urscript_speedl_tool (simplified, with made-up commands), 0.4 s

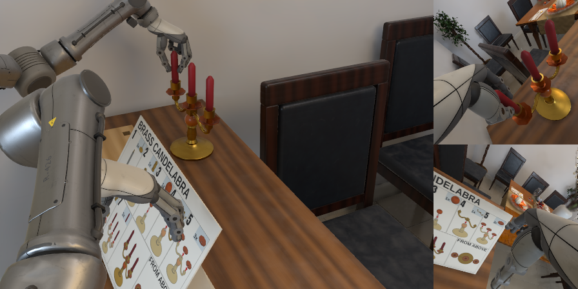R -116 517 573, 1 100 0, 97 -1 25, 104, tips 9 -10 133, 25 112 135, 7 113 135, -11 113 131. L -111 576 1344, 4 100 -1, -100 4 -9, 15, tips 16 -35 134, 26 -65 136, 7 -65 135, -11 -47 60. Base. Camera 806, 1 53 85, 100 -2 0

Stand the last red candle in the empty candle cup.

right: speedl(in_tool([0.000, 0.000, 0.000, 0.00, 0.00, 0.00]), a=5)
right: rq_move(0)
right: set_thumb([0.000, 0.000, 0.000])
right: set_index([0.000, 0.000, 0.000])
right: set_middle([0.000, 0.000, 0.000])
right: set_ring([0.000, 0.000, 0.000])
left: speedl(in_tool([0.000, 0.000, 0.000, 0.00, 0.00, 0.00]), a=5)
left: rq_move(204)
left: set_thumb([-0.003, 0.013, 0.001])
left: set_index([0.001, -0.014, 0.000])
left: set_middle([0.000, -0.014, 0.000])
left: set_ring([0.000, 0.000, 0.000])
set_base([0.000, 0.000, 0.000])
